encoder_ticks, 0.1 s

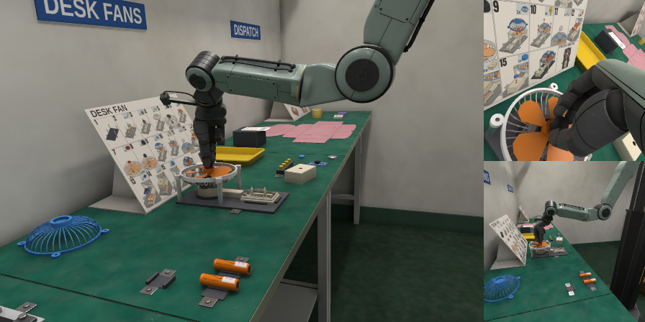R joints 2 18 82 -33 -83 65, 652 -121 912, 1 0 -100, 39 -92 0, 19, tips 21 35 149, 31 73 150, 8 73 150, -13 52 67. Torso joints 782. Base. Camera 180 750 1156, 38 -89 -25, -92 -38 -6
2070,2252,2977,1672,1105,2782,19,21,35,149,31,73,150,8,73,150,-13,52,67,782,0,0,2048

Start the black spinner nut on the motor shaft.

2050,2325,2865,1628,993,2996,4,22,48,146,29,66,148,8,67,148,-13,52,67,782,0,0,2048
